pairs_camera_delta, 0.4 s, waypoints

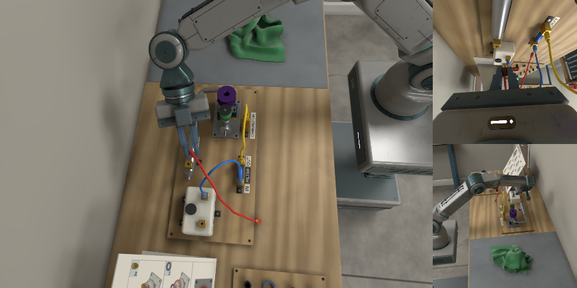R -58 13 645, 15 89 43, 98 -18 4, 12. Camera 759, -6 -35 -93

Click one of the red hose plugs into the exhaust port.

position x=-16 y=+17 z=+34 rotation rx=-1.3 ry=+2.3 rz=+0.0 grip=-12
